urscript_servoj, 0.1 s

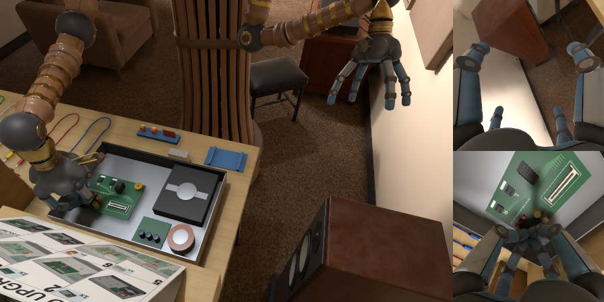R joints 36 38 -48 68 26 -95 30, 751 -355 57, -1 -2 -100, 92 -38 0, 6, tips 0 -12 175, 15 -3 176, 3 13 176, -12 2 176. L joints -52 19 107 133 12 -108 36, 502 489 229, 58 0 -82, 0 -100 0, 195, tips 0 110 179, 110 0 179, 0 -110 179, -110 0 179. Torso joints 505. Base. Camera 1125 76 753, -63 -1 -78, -2 100 0
servoj([0.6268, 0.6559, -0.8391, 1.1846, 0.4578, -1.6563, 0.5283]) # right
rq_move(247) # right
set_thumb([0.000, -0.012, 0.175]) # right
set_index([0.015, -0.003, 0.176]) # right
set_middle([0.003, 0.013, 0.176]) # right
set_ring([-0.012, 0.002, 0.176]) # right
servoj([-0.9089, 0.3395, 1.8723, 2.3190, 0.2090, -1.8779, 0.6290]) # left
rq_move(0) # left
set_thumb([0.000, 0.110, 0.179]) # left
set_index([0.110, 0.000, 0.179]) # left
set_middle([0.000, -0.110, 0.179]) # left
set_ring([-0.110, 0.000, 0.179]) # left
set_torso([0.505])
set_base([0.000, 0.000, 0.0000])

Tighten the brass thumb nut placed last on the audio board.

servoj([0.5836, 0.6222, -0.7387, 1.1739, 0.4042, -1.6519, 0.8786]) # right
rq_move(255) # right
set_thumb([0.000, 0.008, 0.161]) # right
set_index([-0.019, 0.000, 0.150]) # right
set_middle([0.000, -0.019, 0.150]) # right
set_ring([0.020, 0.000, 0.150]) # right
servoj([-0.9069, 0.3385, 1.8678, 2.3186, 0.2084, -1.8785, 0.6315]) # left
set_base([0.000, 0.000, -0.0002])
